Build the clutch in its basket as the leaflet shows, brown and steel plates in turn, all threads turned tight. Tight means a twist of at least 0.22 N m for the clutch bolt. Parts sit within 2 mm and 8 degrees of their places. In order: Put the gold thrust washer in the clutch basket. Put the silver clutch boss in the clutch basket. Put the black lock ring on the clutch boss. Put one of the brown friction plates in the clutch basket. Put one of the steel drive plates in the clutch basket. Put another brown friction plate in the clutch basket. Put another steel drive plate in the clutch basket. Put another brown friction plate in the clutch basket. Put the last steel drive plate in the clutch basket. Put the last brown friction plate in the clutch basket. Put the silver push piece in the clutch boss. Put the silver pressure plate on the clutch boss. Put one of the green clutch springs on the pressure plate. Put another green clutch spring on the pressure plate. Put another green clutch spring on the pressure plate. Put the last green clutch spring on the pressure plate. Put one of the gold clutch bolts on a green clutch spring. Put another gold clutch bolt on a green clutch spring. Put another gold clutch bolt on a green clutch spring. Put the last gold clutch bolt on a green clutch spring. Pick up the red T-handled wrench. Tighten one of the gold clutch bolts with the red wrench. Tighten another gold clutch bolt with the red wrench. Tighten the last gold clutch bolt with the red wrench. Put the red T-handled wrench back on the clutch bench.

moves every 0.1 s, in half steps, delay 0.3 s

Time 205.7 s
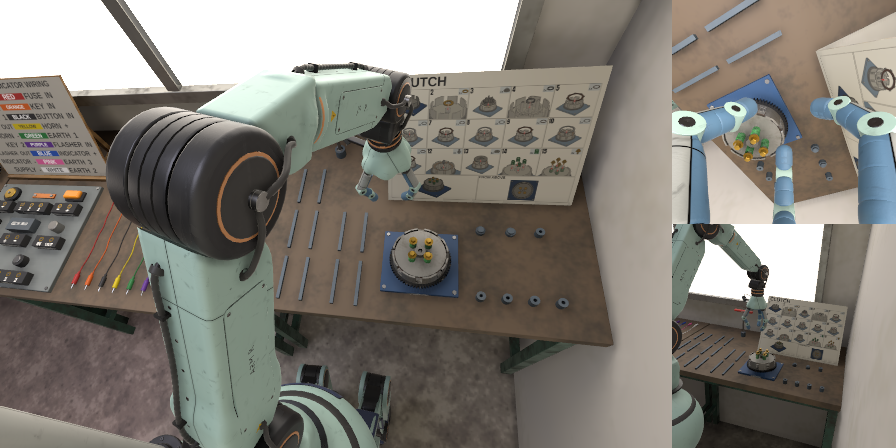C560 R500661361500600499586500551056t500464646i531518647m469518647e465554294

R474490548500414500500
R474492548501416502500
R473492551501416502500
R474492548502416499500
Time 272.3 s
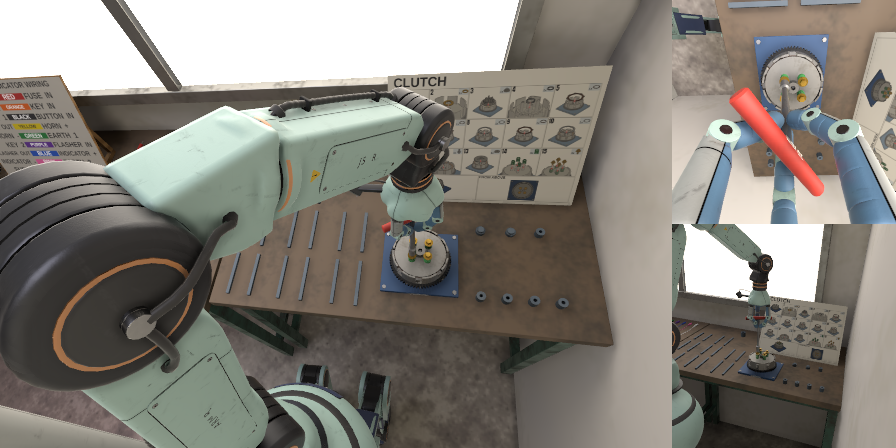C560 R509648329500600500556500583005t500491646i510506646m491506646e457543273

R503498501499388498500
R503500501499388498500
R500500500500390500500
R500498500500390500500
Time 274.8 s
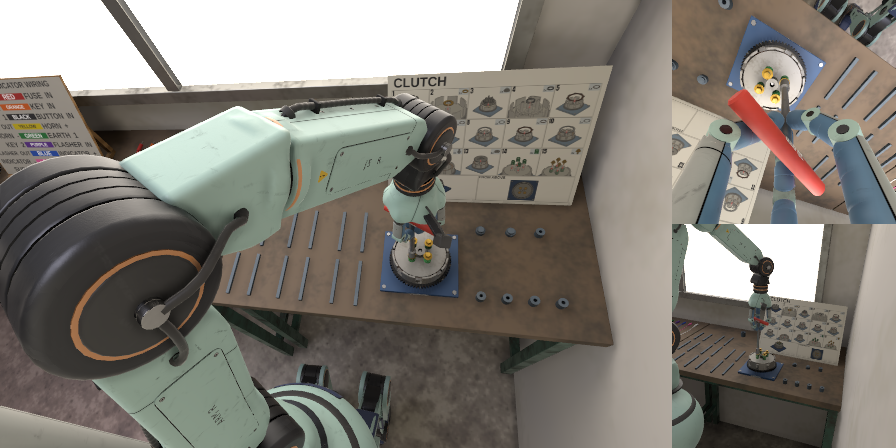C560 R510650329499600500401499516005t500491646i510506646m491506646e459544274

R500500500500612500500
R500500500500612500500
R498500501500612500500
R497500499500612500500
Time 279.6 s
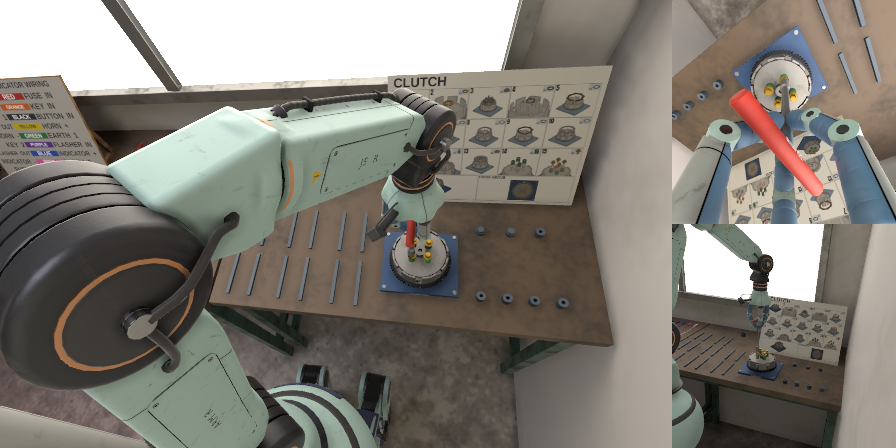C560 R509648329500600500457500590005t500491646i510506646m491505646e458543273

R500500500500392500500
R500500500500412500500
R500500500500436500500
R500498500500466500500
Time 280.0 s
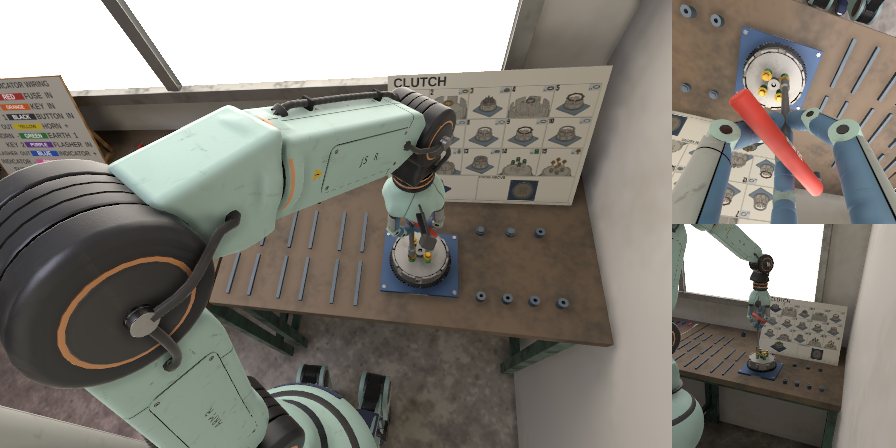C560 R510648329500600500404500529005t500491646i510506646m491505646e458543273

hold
hold
R500500500500500500500
hold
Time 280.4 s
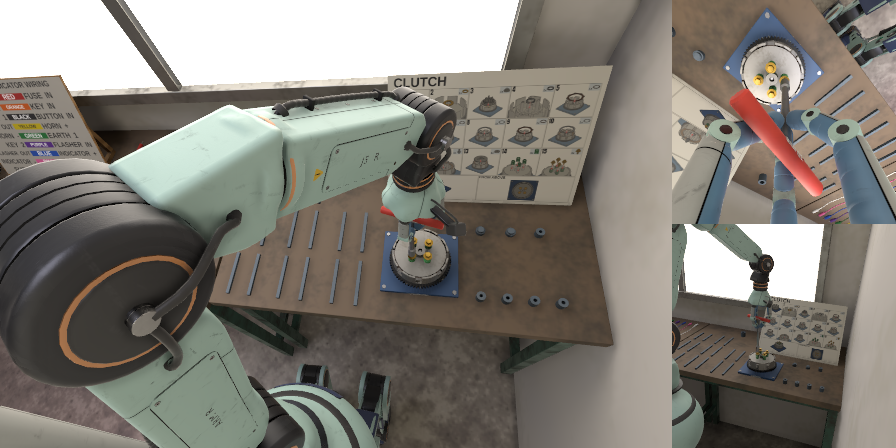C560 R510648329500600500401499489005t500491646i510506646m491505646e458544273

hold
R500502500
R501504502
R501508502
R500512500
R500510500500512500500
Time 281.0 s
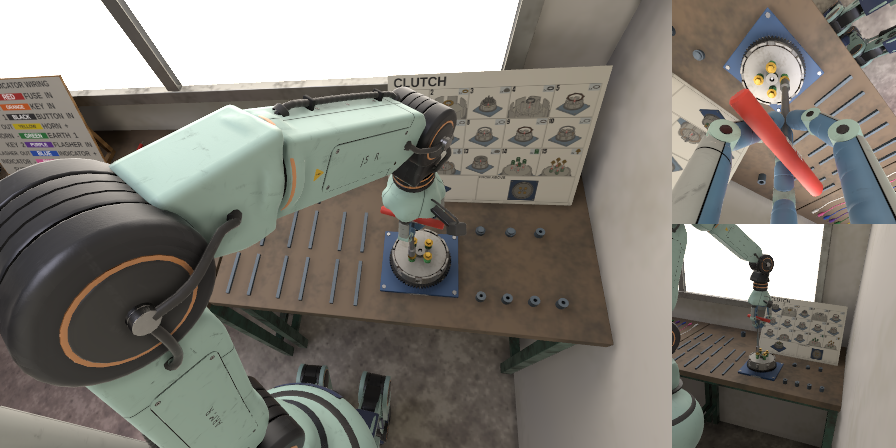C560 R510648329500600500401500489005t500491646i510506646m491505646e458544273

R500504500500530500500
R500502500500562500500
R499500498500590500500
R499500498500602500500
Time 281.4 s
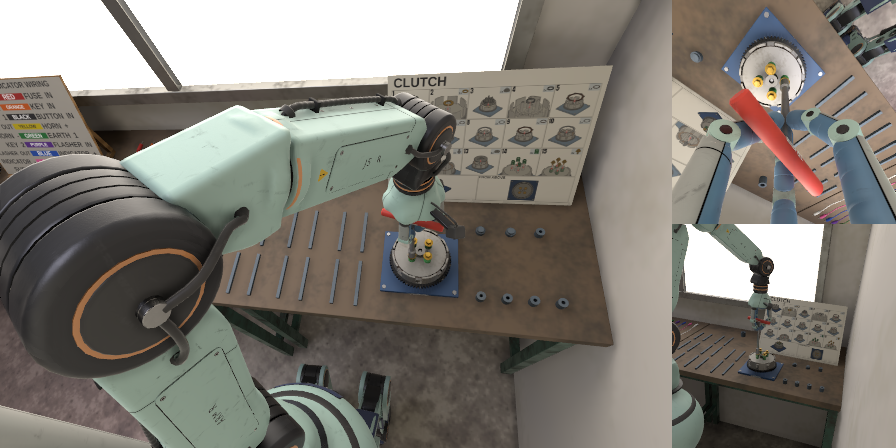C560 R510651329499600499400499493005t500491646i510506646m491505646e459544274

R499500498500604500500
R499500498500606500500
R499500498500606500500
R499500498500608500500
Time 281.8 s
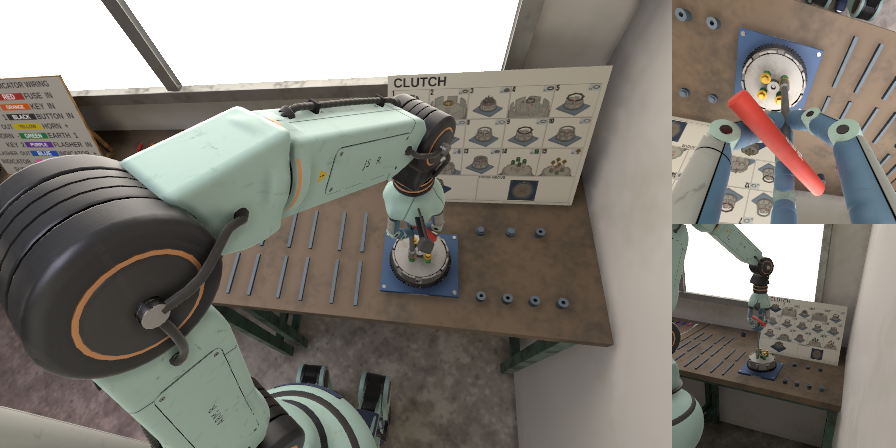C560 R510651329500600500413500550005t500491646i510506646m491506646e459544274

R498500501500606500500
R498500501500604500500
R498502501500606500500
R498502501500606500500
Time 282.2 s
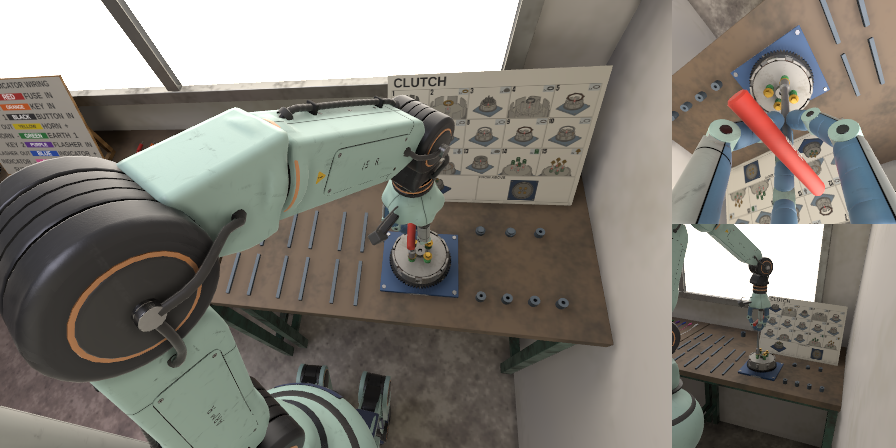C560 R509651329500600500476500597005t500491646i510506646m491506646e458544274

R498500501501606502500
R500500500501606502500
R500502500500606500500
R498502501500606500500
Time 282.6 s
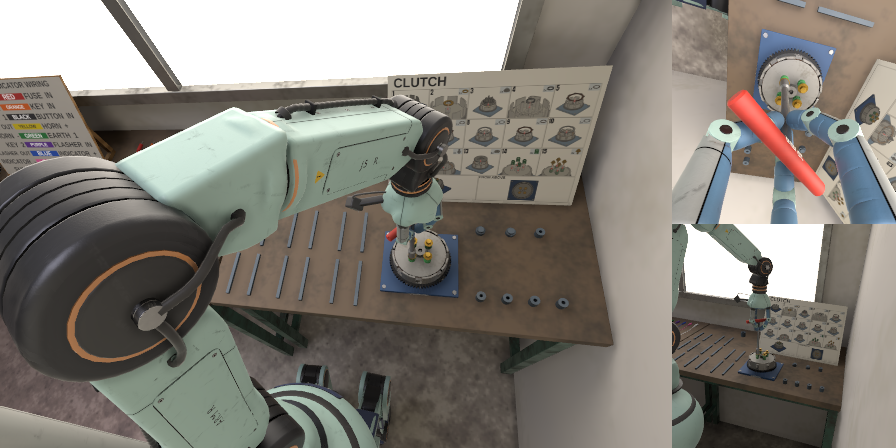C560 R509651329500600499551501586005t500491646i510506646m491506646e458544274

R499500503500606500500
R501500502500606500500
R501502502500602500500
R500500500500584500500
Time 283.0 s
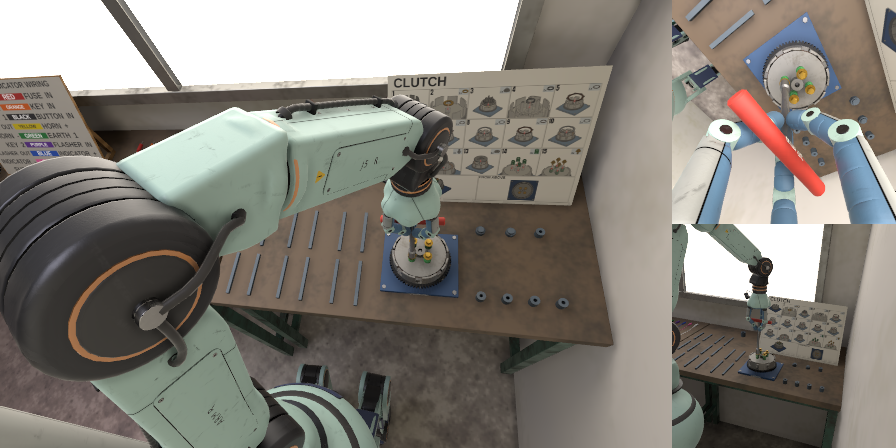C560 R509651329500600499595500533005t500491646i510506646m491506646e458544274

R500498500500560500500
R501488502500532500500
R500480500500508500500
R500484500500484500500m515492491
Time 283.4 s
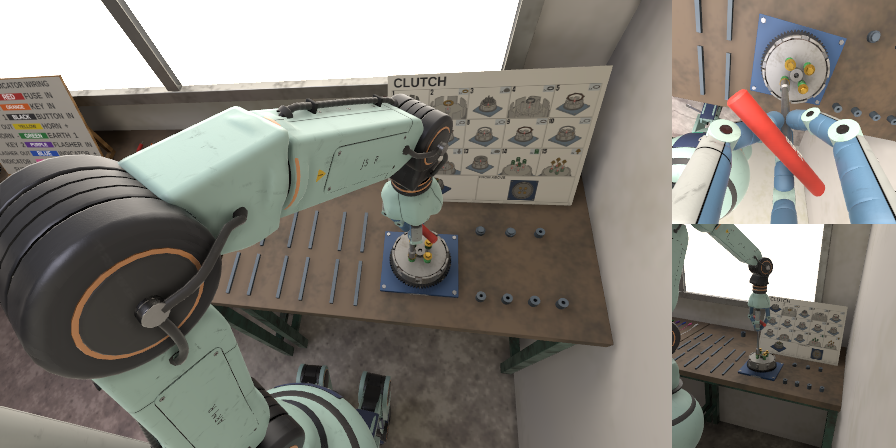C560 R509651329500600499588500452005t500491646i510506646m491506646e459544274

R500494500500462500500
R500500500500428500500
R499500498500400500500
R499498498500386500500
